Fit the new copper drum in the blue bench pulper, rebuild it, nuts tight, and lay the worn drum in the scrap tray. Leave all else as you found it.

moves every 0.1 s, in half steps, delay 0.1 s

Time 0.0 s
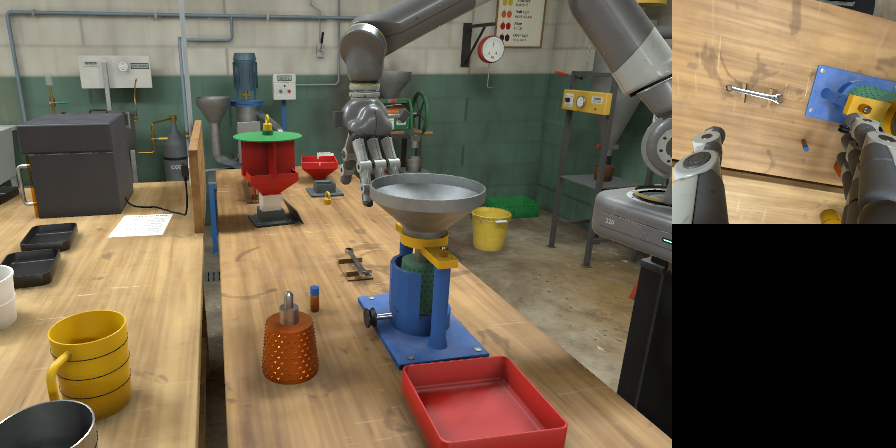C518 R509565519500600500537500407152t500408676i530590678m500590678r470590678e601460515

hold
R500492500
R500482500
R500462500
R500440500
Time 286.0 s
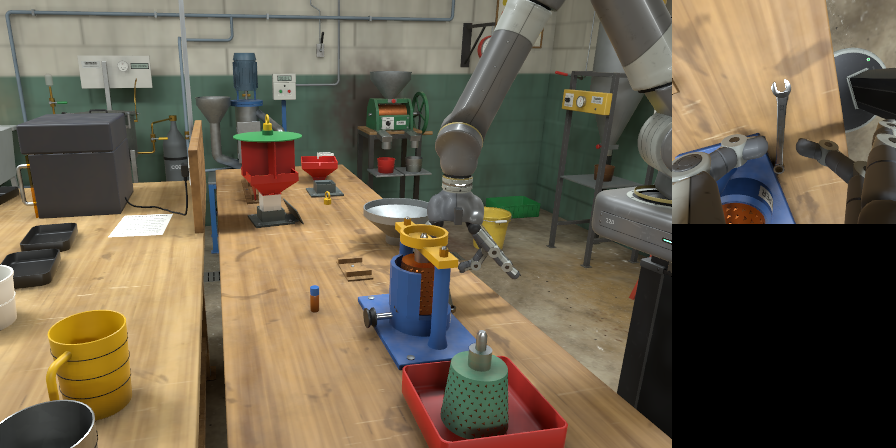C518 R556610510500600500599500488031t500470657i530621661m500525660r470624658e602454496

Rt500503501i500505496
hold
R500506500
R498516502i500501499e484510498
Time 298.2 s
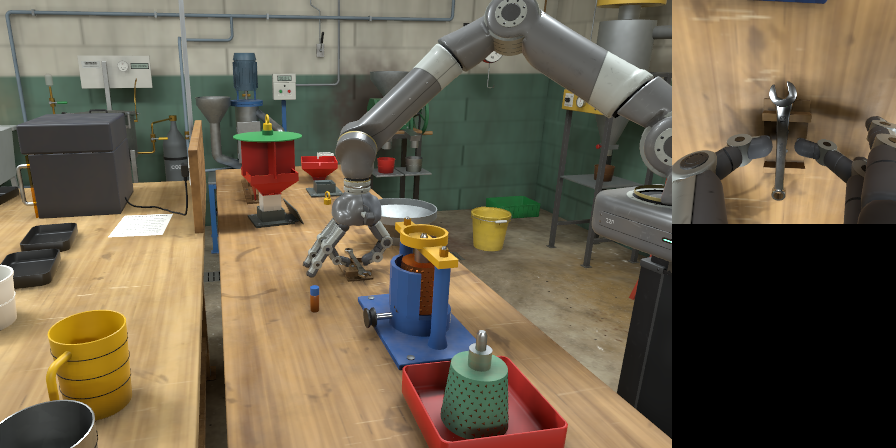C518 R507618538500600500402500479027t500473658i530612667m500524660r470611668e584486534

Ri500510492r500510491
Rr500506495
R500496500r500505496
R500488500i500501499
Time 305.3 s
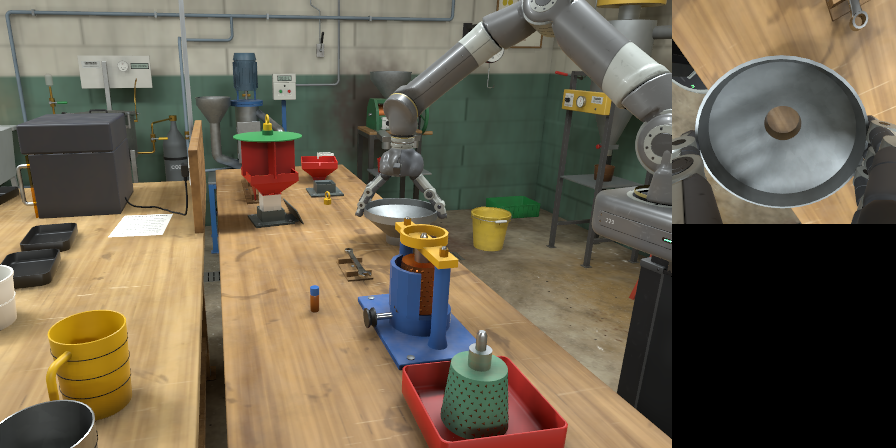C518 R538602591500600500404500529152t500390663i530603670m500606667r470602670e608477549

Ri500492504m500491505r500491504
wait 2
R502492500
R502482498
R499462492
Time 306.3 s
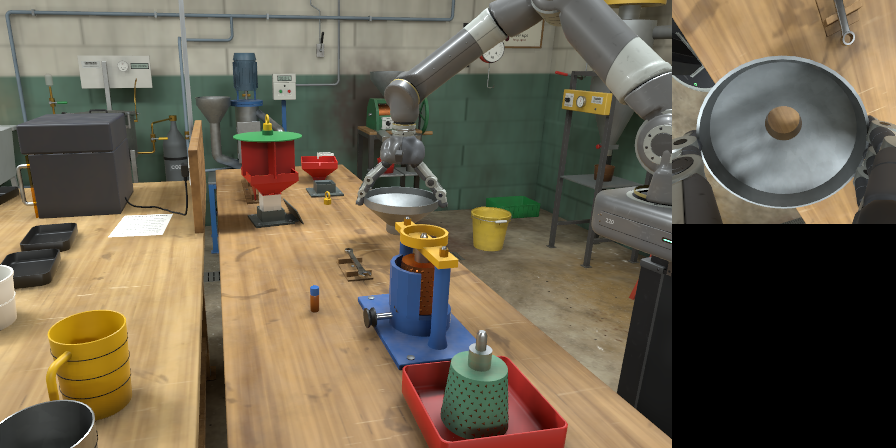C518 R538591587500600501403500526152t500390664i530603670m500606667r470602670e611470544

R498452412500476498500e519460458
R497456404498474498500
R498456406498474500500
R495456404500474500500
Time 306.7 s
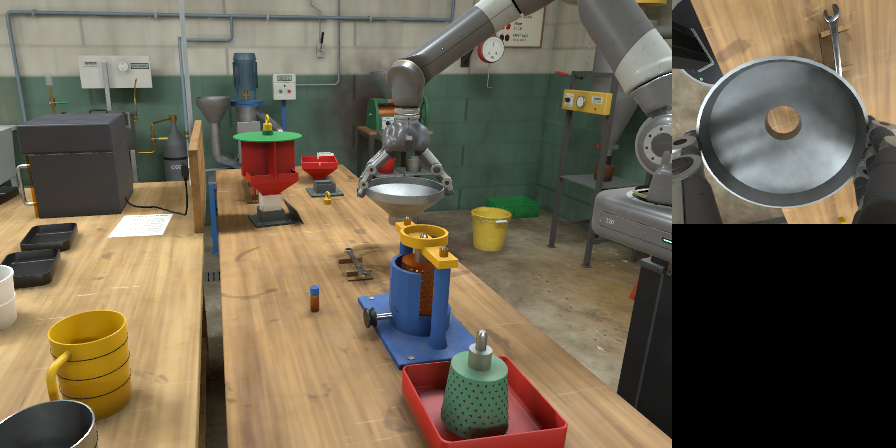C518 R537581568500600501400500509152t500390664i530603670m500606667r470602670e616461534

R497456404500476498500
R497456404498476498500
R496458406498474498500
R496458406498474500500
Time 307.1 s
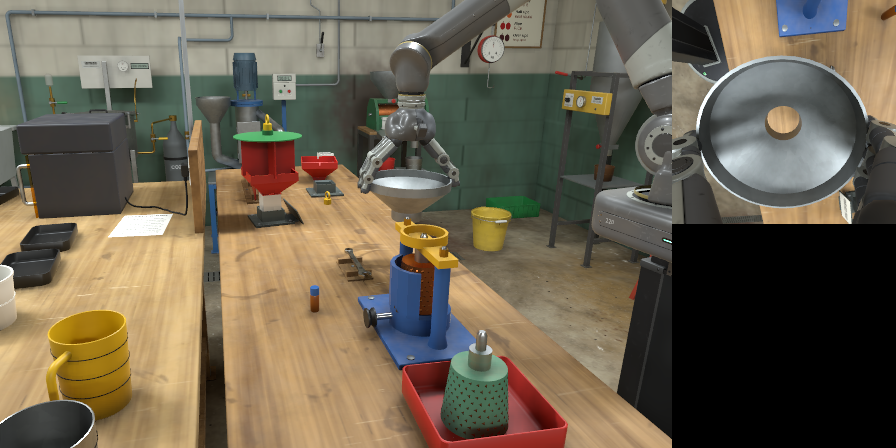C518 R536570544500600501401500487152t500390664i530603670m500606667r470602670e620452520

R497456404498474500500e518480462
R498456406500476500500
R498456408500476498500
R496456406498474498500
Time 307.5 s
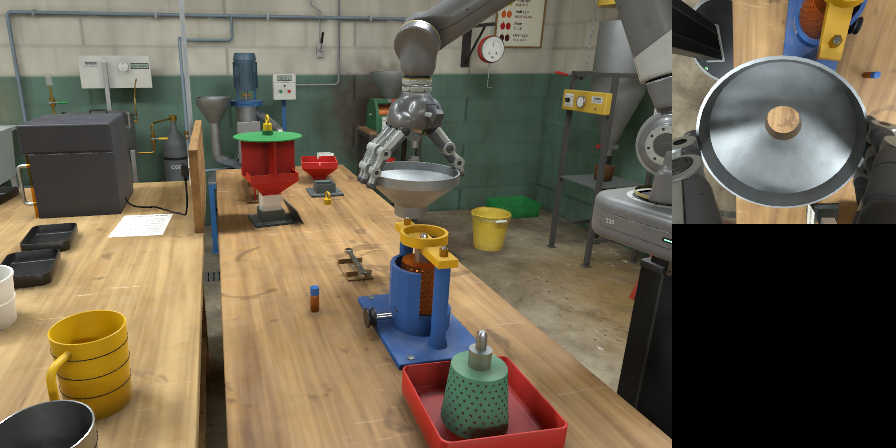C518 R536562526499600501405500470152t500390664i530602670m500606667r470602670e624448513

R495456404498474500500
R498458406500476500500
R498458406500476498500t500514508r500489505
R495456404498474498500
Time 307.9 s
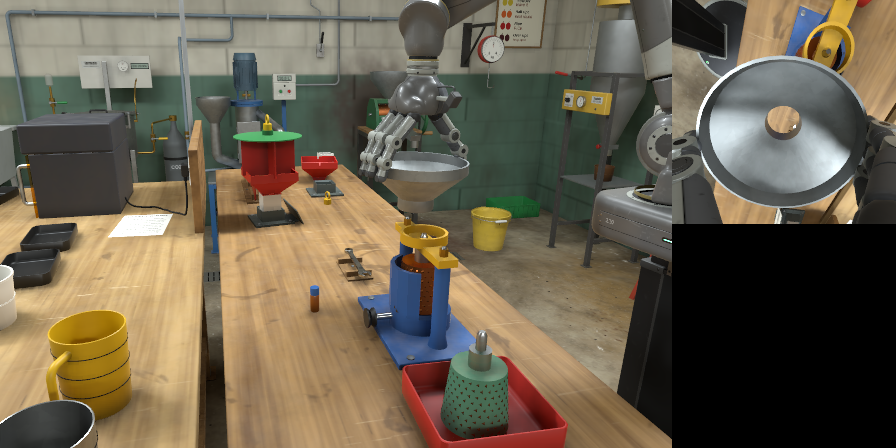C518 R535553505499600501413500452152t500390664i530602670m500606667r470602670e627445504

R496456408498474500500
R496462412500476500500
R497472420500480500500e492502497
R497490436498484500500e488504503
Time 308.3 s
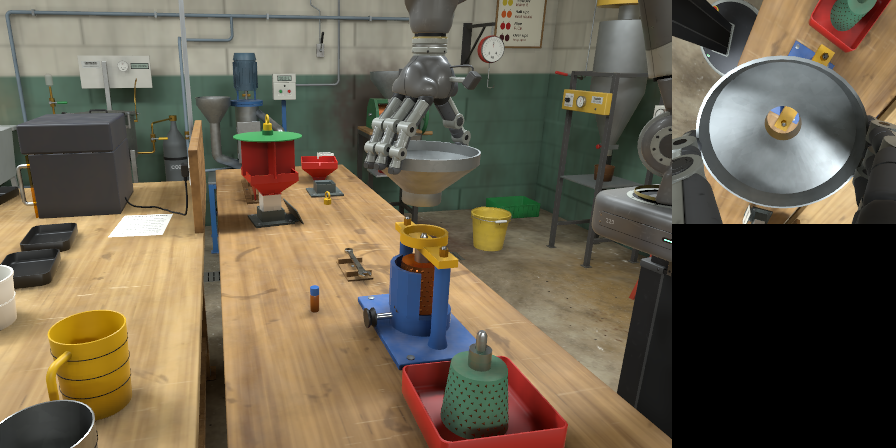C518 R535544484500600501424500435152t500390663i530602670m500606668r470601670e627444498

R499510454498486498500
R498530466498490500500
R498542478498494500500i500494503m500491505
R501536490
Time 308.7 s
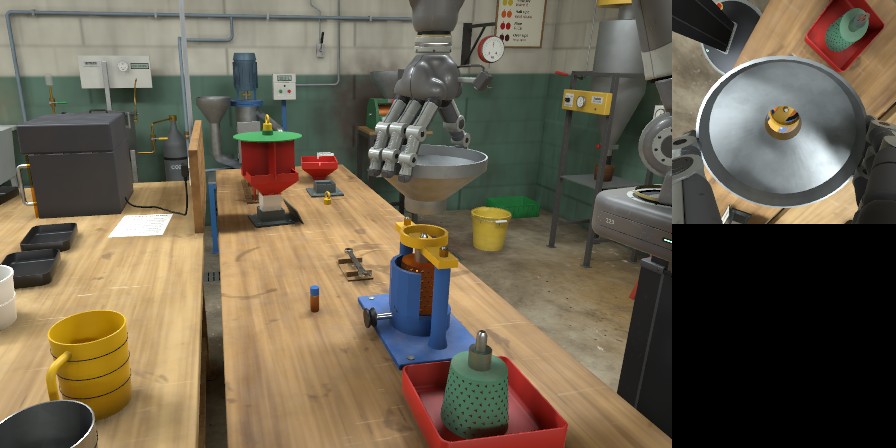C518 R534547472500600500431500427152t500390663i530602670m500606668r470601670e622446500

R500522498
hold
hold
R500498502
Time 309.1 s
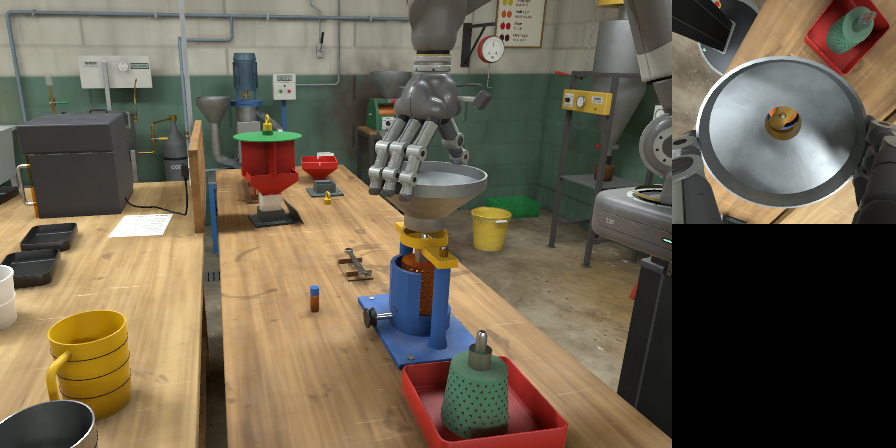C518 R534552471500600500432500427152t500390663i530602670m500606668r470601671e621447501

hold
hold
hold
R502506500
R502512500r500488506
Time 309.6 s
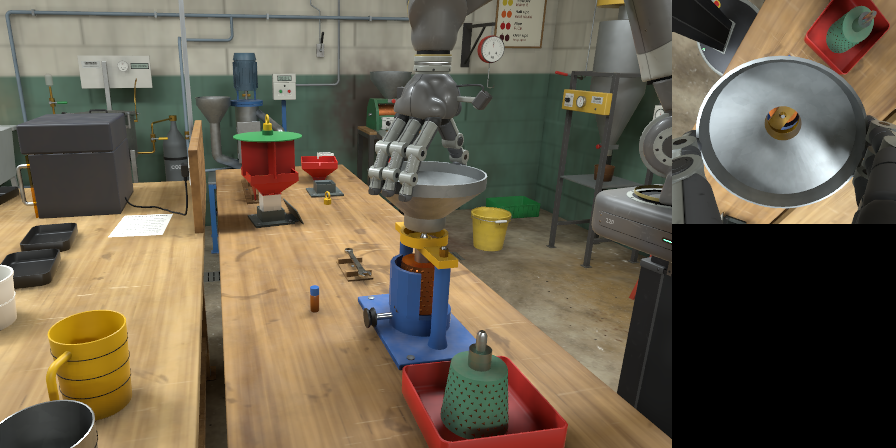C518 R534552472500600500432500427152t500390663i530602670m500606668r470601671e621447501

R502516500
R500514500
hold
hold
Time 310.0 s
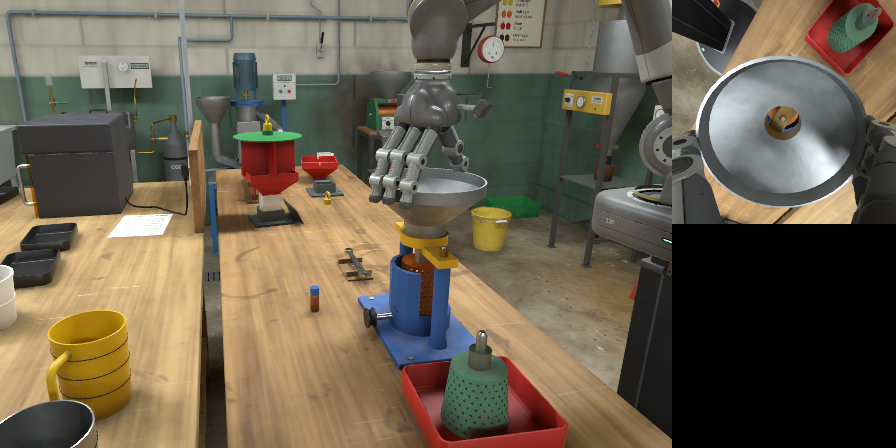C518 R534556472500600500432500427152t500389663i530602670m500605668r470601671e620447501

hold
R502504500
R500508500
R500510500
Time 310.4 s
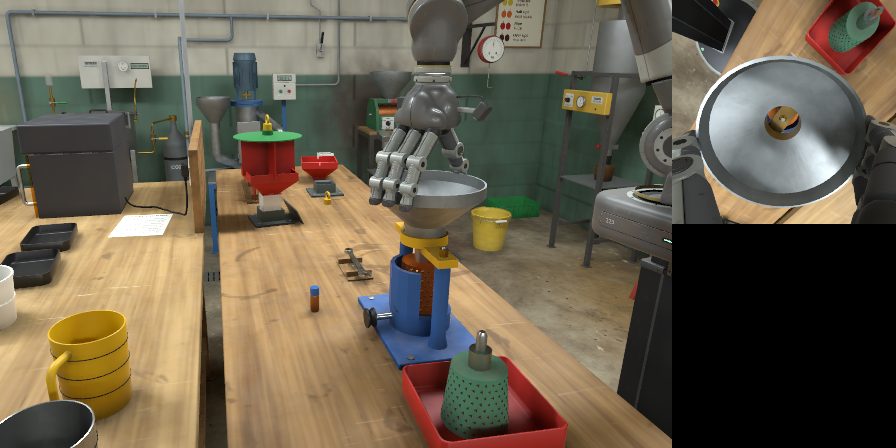C518 R534557472500600500432500427152t500389663i530602670m500605668r470601671e619447502

R500510500
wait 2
R500504500t500511506i500496502m500494503r500491504
Rt500504502i500499500m500498501r500497501
Rt500499499i500501499m500501499r500501499
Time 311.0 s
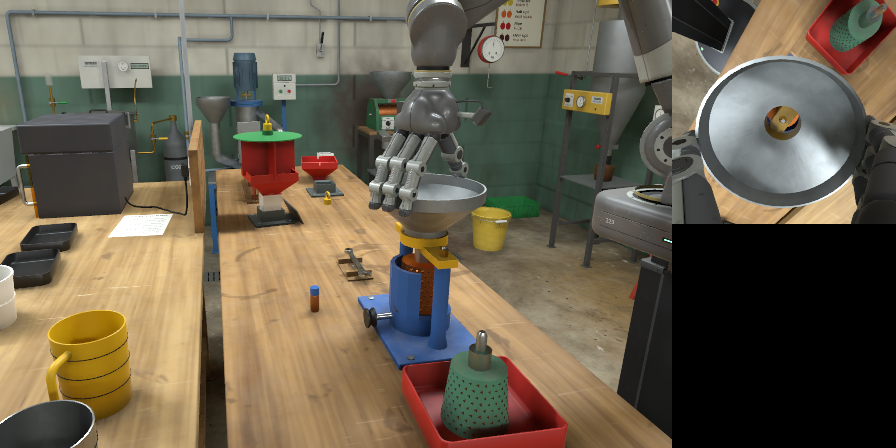C518 R534558471500600500432500427152t500389663i530602670m500606668r470601671e618448502

Rt500498498i500502498m500502498r500502498
Rt500497498i500504498m500503498r500503498
Rt500496497i500505497m500505497r500504497
Rt500494495i500513492m500510495r500515491
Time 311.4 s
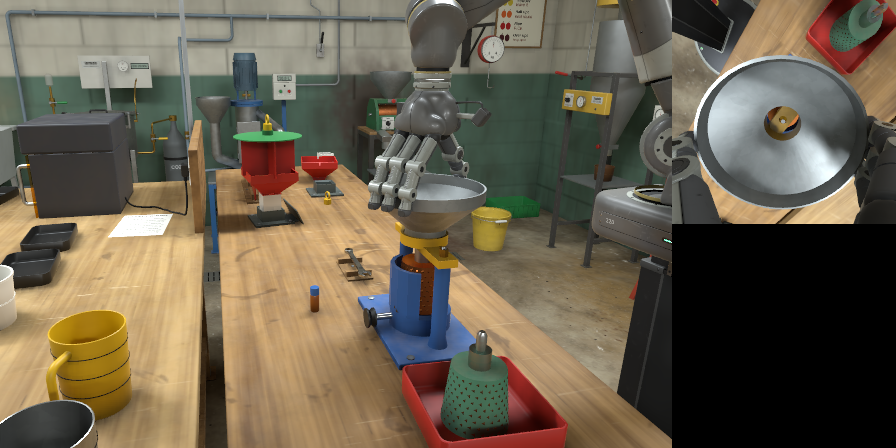C518 R534558472500600500432500427152t500386660i530605668m500608666r470604669e618448502

Ri500512493m500509495
Ri500509494
hold
R500496500
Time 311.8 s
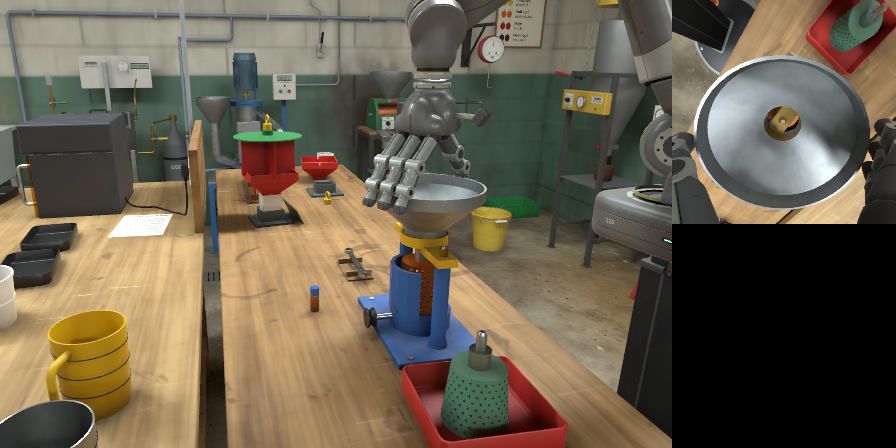C518 R534558471500600500432500427152t500381657i530617661m500617661r470618661e618448502

R500486500
R500472500
R500448500
R504424502
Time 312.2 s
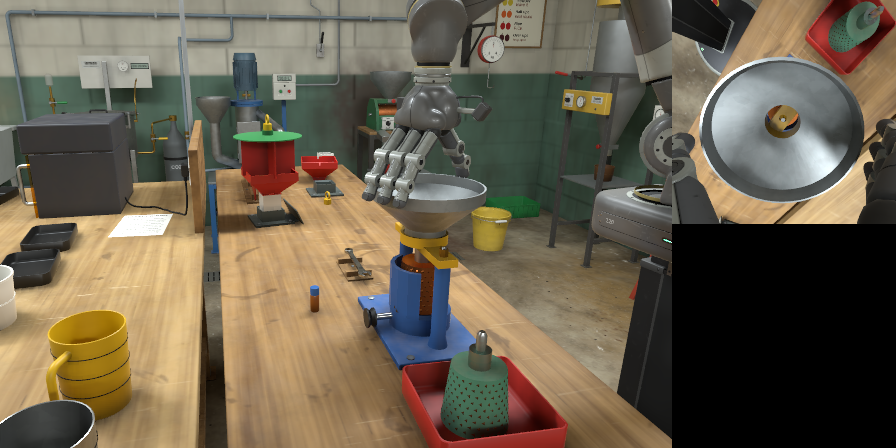C518 R534554471500600500432500427152t500381656i530618661m500618660r470618660e622446500

R523412504
R541410506
R555422508
R559440508
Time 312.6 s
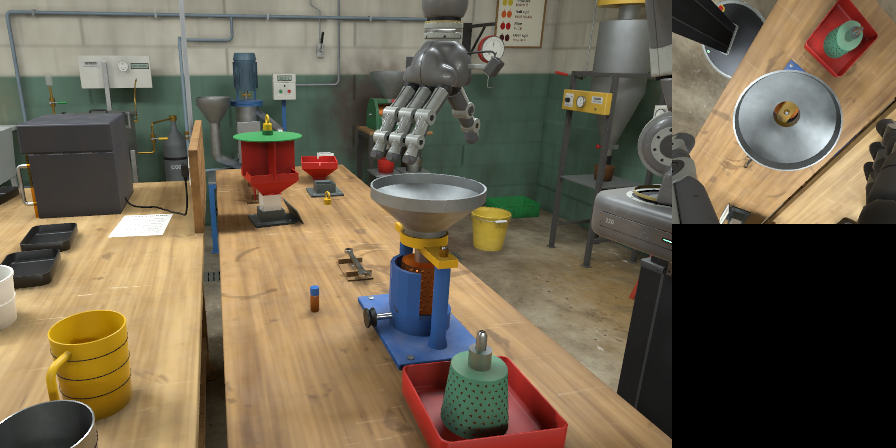C518 R538537472499600499432499427152t500381656i530618661m500618660r470618660e632443492

R547460507
R529476505
R513492505
hold
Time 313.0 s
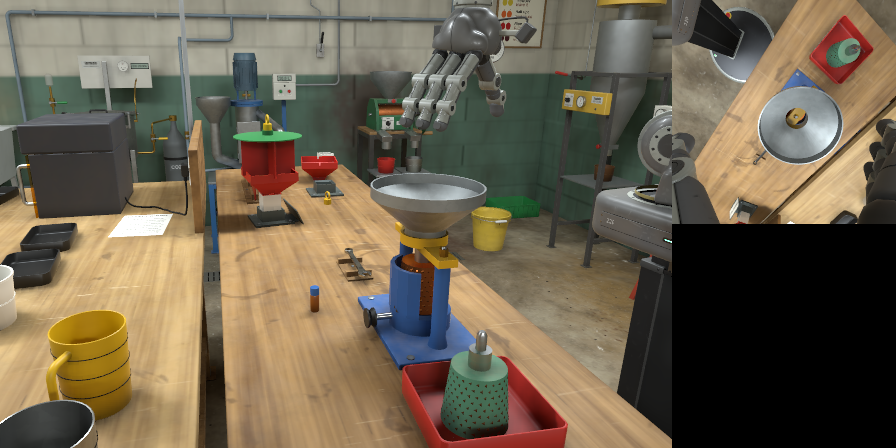C518 R549527473499600500432499427152t500381656i530618661m500618660r470618660e646441478

hold
hold
hold
hold
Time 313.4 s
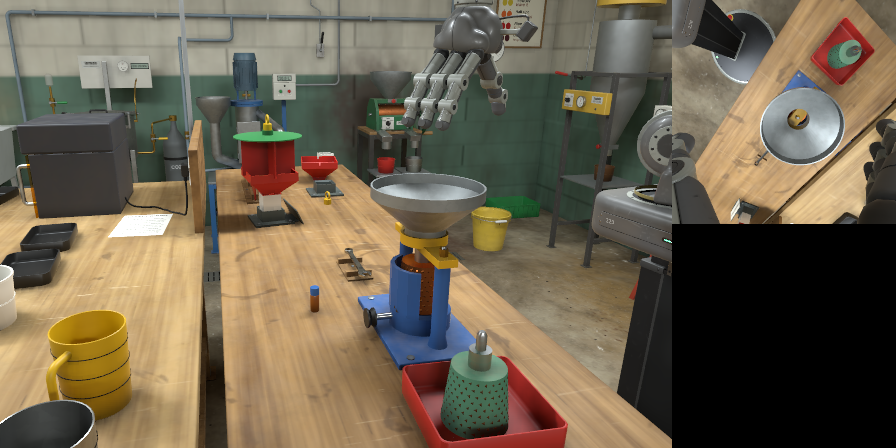C518 R549527474500600500432500427152t500381656i530618661m500618660r470618660e646441478

hold
hold
hold
hold
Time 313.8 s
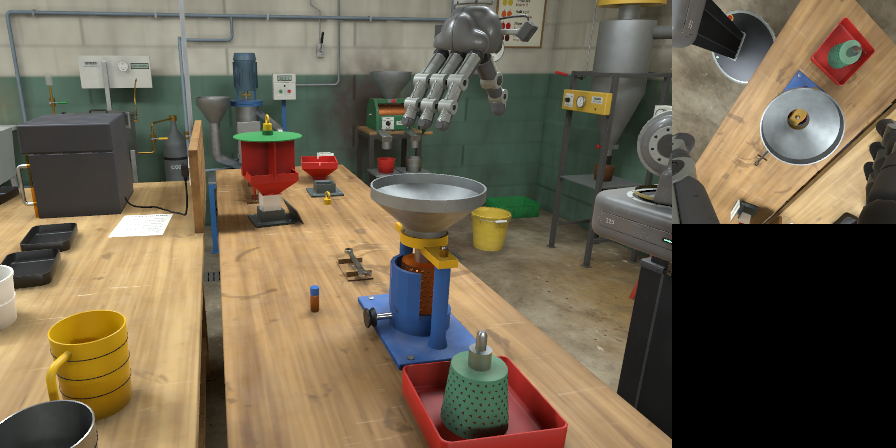C518 R549527474500600500432500427152t500381656i530618661m500618660r470618660e646441479

hold
hold
hold
hold
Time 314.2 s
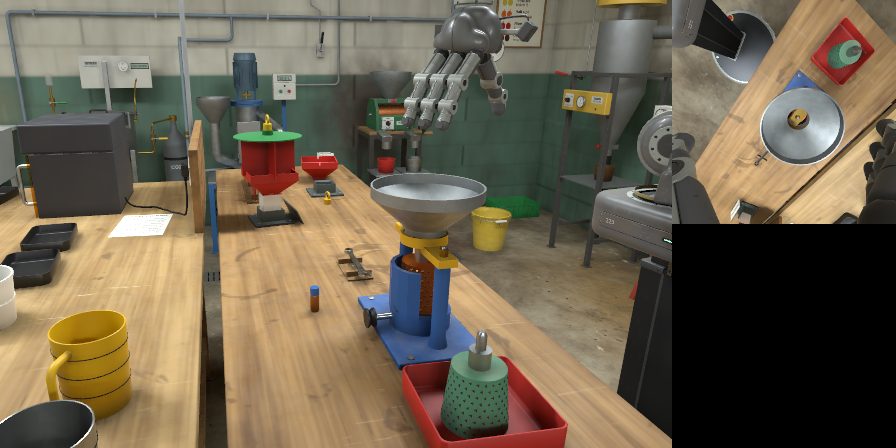C518 R549527474500600500432500427152t500381656i530618661m500618660r470618660e646441479

done
